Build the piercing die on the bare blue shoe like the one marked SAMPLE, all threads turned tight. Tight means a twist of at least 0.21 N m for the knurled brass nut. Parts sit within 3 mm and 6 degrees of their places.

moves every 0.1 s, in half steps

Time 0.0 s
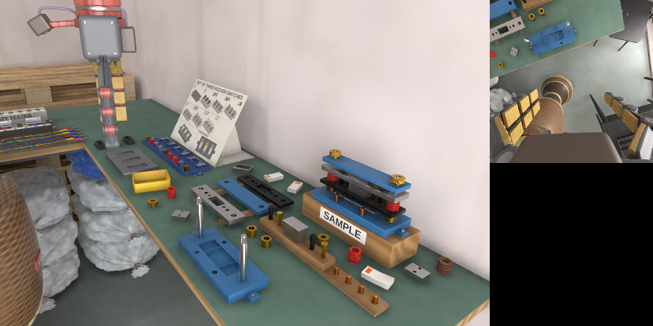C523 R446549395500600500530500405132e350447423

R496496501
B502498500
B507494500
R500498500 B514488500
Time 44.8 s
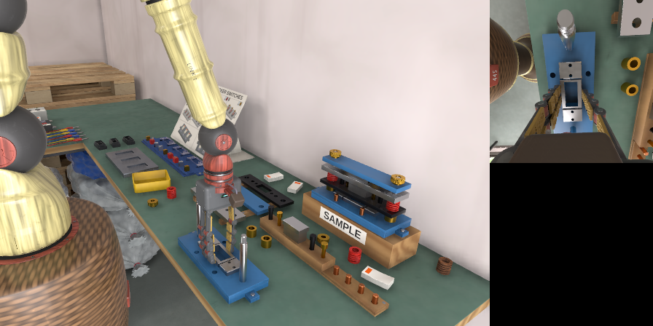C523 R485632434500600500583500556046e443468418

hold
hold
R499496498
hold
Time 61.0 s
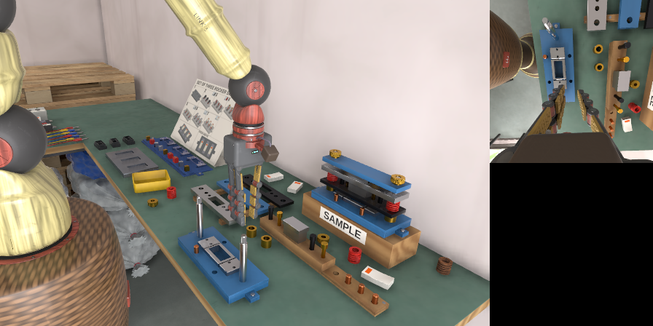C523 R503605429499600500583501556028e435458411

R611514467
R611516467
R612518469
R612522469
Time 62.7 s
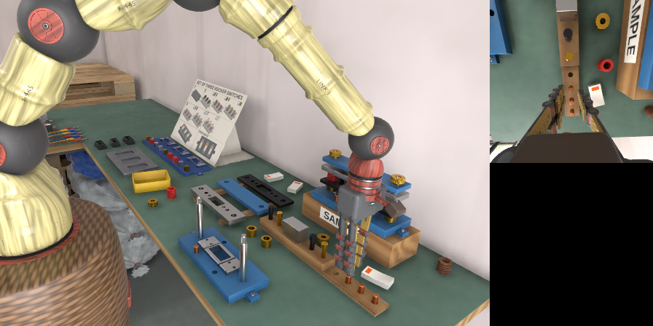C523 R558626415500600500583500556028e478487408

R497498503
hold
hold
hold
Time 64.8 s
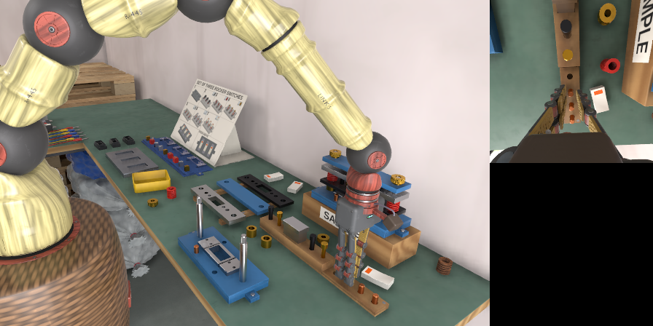C523 R558633415500600500583500556018e480491408

hold
hold
hold
hold
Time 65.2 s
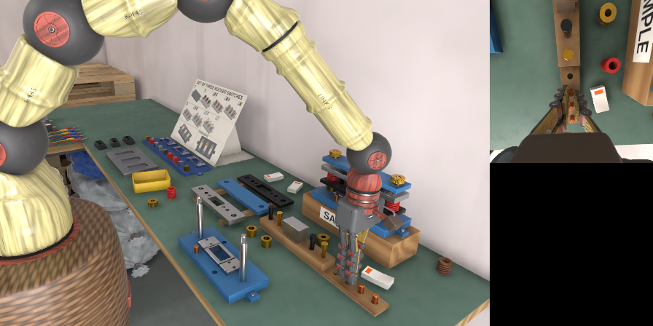C523 R558633415500600500583500556010e481492408

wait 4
R498494499
hold
hold
hold
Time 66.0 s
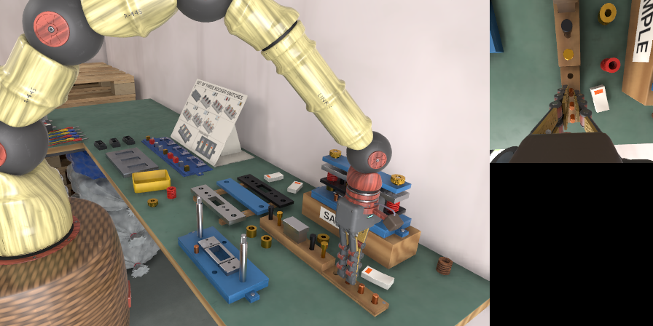C523 R558633415500600500583500556010e480491408

R496480501
R494460502
R480436510
R458428519
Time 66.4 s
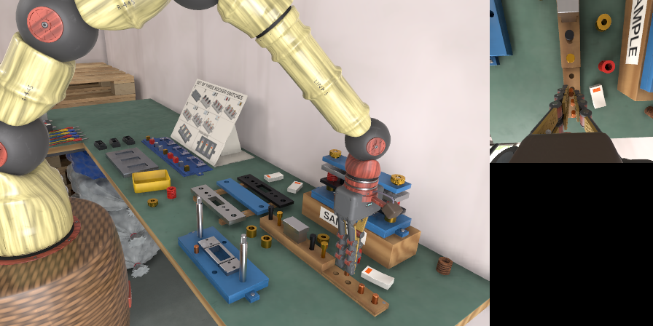C523 R556625416500600500583500556010e477487408

R432434530
R414452540
R403470547
R401482548
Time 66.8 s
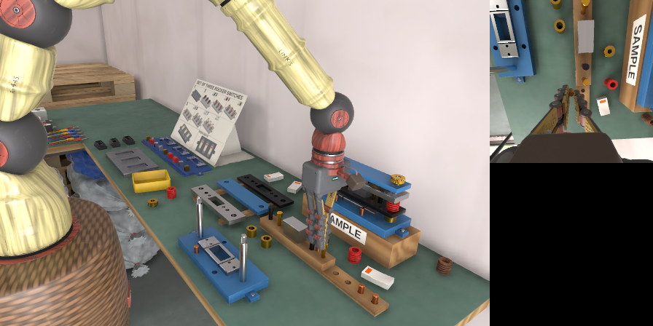C523 R538616424501600499583500556010e464475411

R399492546
R399496546
R399500546
R399502546
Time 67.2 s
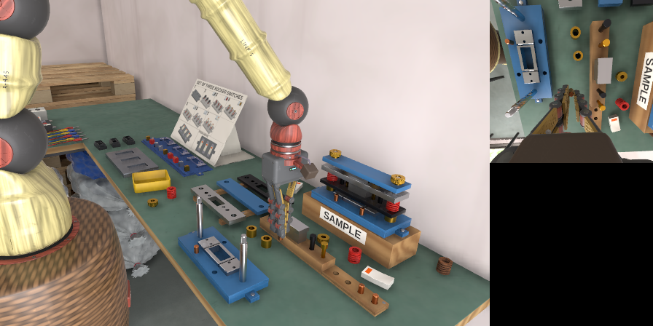C523 R518616434501600499583500556010e452468415

R399506546
R401508546
R402514543
R406518542502500501500
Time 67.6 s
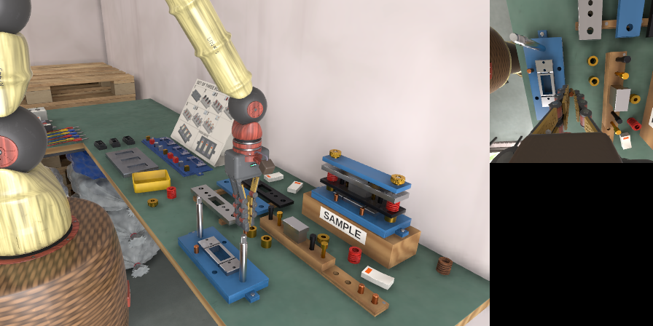C523 R498618443501600499583500556010e442464419

R419526536
R435532527
R463534515
R485528504
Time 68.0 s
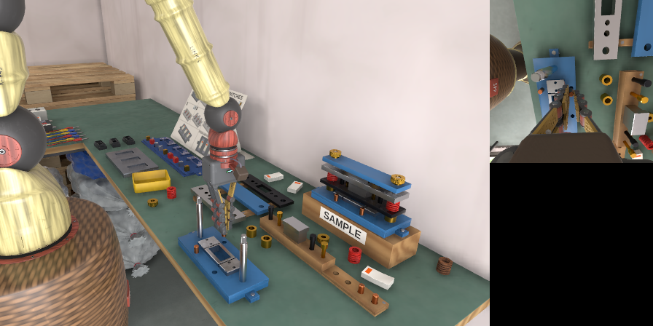C523 R487625448500600500583500556010e439465423

R498516499
hold
hold
hold
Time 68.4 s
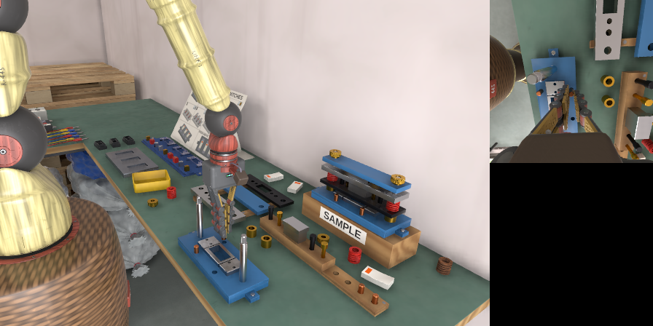C523 R487627448500600500583500556010e440466424

hold
hold
hold
R499496498
hold
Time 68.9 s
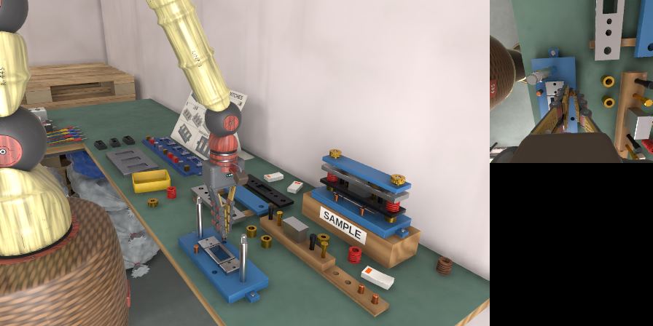C523 R487627448500600500583500556010e440466424

hold
R501498496
R502502493
R502504493
R501504496
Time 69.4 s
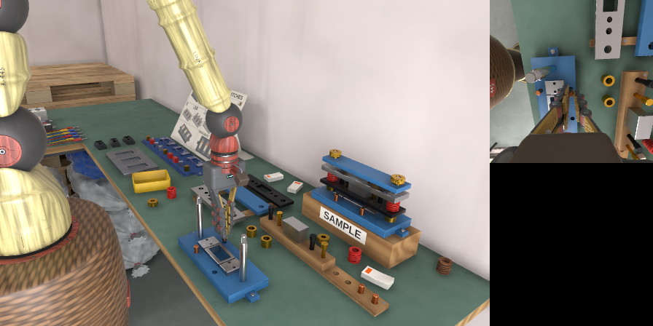C523 R487627448500600500583500556010e441467424

R498504501
R496508501
R496510499
R497508497
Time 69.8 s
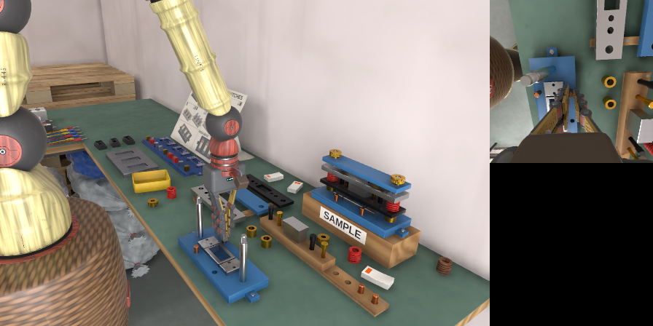C523 R487629448500600500583500556009e442468425

R499506498
R499504498
R499502498
hold
hold
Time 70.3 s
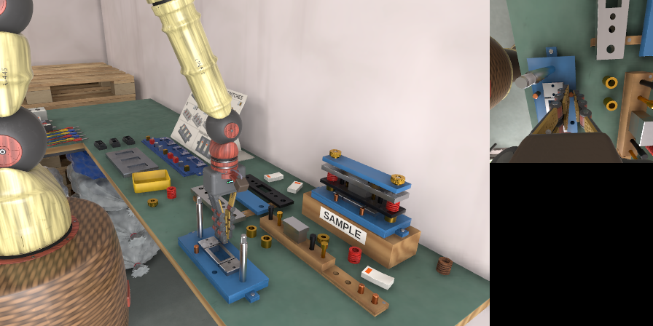C523 R487631448500600500583500556009e443469425

R499498496500500500510
hold
hold
hold
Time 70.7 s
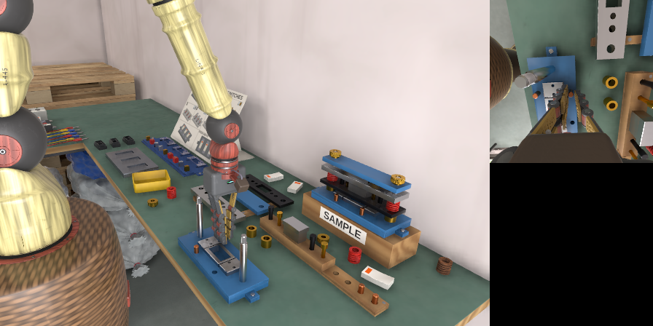C523 R487631448500600500583500556018e443469425

R498496499
hold
hold
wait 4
R501498496
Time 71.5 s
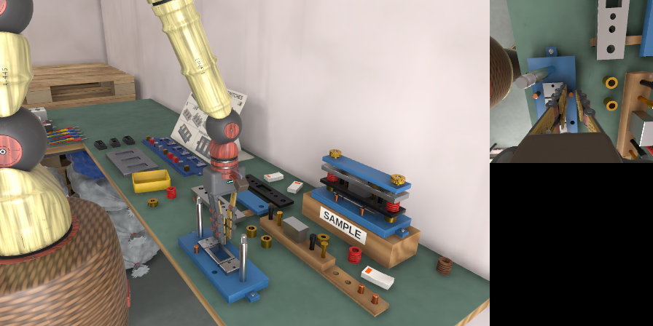C523 R487631448500600500583500556019e443469425

hold
hold
R497496497
hold
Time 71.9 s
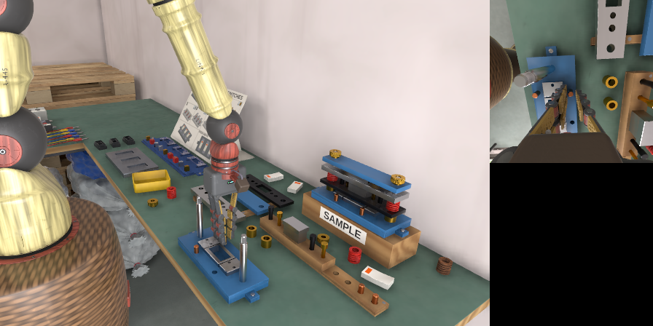C523 R487631448500600500583500556019e443469425

hold
R503480495
R510460491500500500509
R534442480
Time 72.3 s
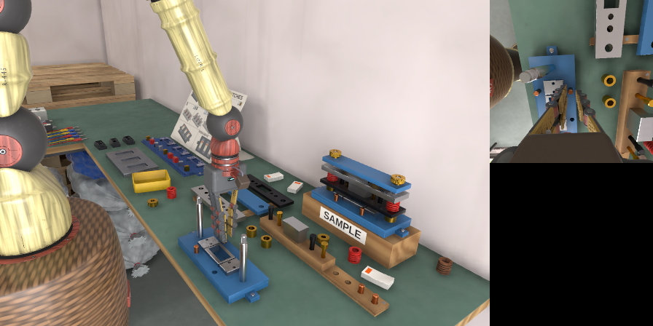C523 R488627447500600500583500556019e441467423

R557438467
R581448456
R591462448
R596478445
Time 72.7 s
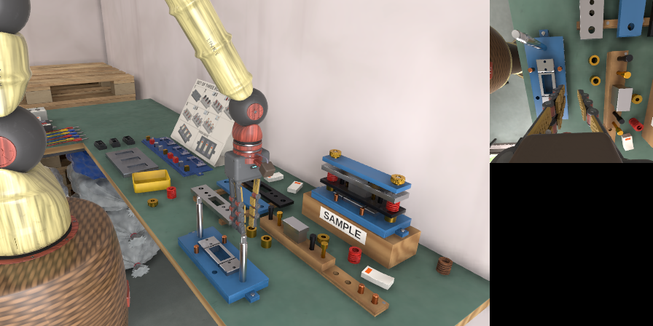C523 R503618440500600500583500556028e443465417

R598484444
R596492445
R596494445
R596498445
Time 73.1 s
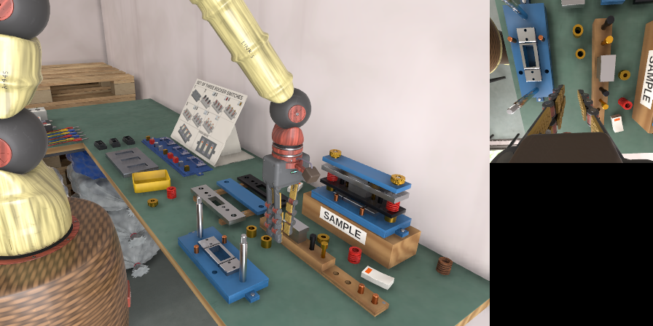C523 R523616429499600500583501556028e454469413

R599500446
R597504447
R599504446
R596510445
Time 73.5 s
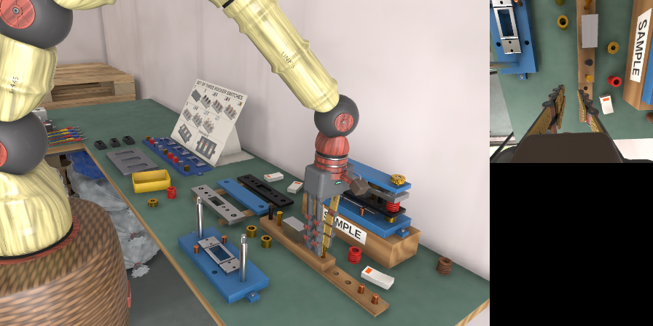C523 R543617418499600500583501556028e466477409

R593514448
R579524456
R563528465
R536532479
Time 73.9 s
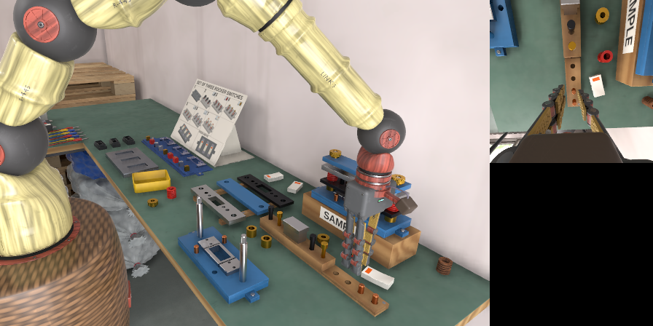C523 R561622409499600500583501556028e478487404

R514526492
R500514500
hold
R499496502
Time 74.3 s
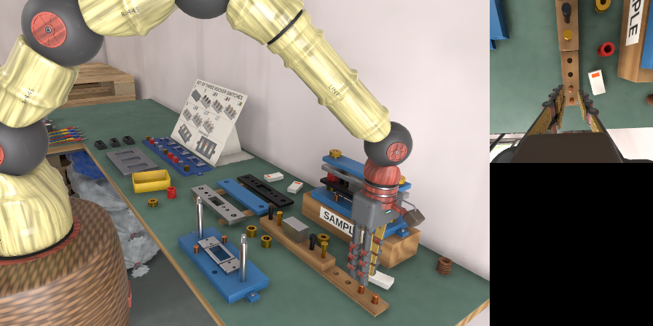C523 R563626408500600500583500556028e480490404

hold
hold
hold
hold
R497496503
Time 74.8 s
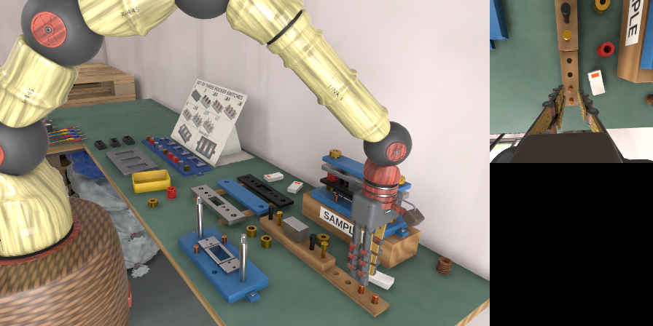C523 R563626408500600500583500556028e480490404

hold
R497496503
hold
hold
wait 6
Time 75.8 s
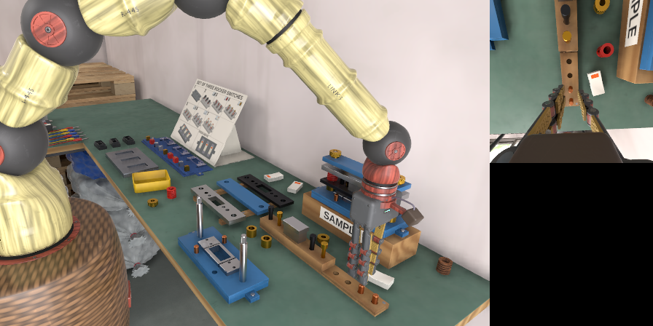C523 R563626409500600500583500556028e480490404

R498512499
R497526497
R497534497
R499528498
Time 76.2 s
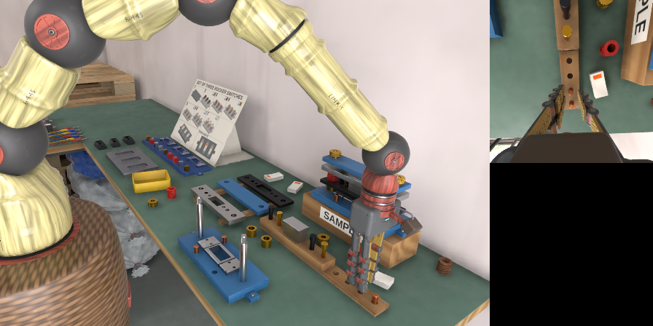C523 R563631408500600500583500556028e482493404

R498516499
hold
hold
R496496501500500500472
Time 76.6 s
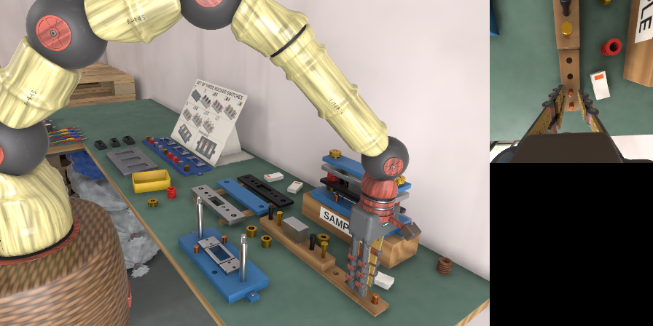C523 R563633408500600500583500556028e483494404

hold
hold
hold
hold
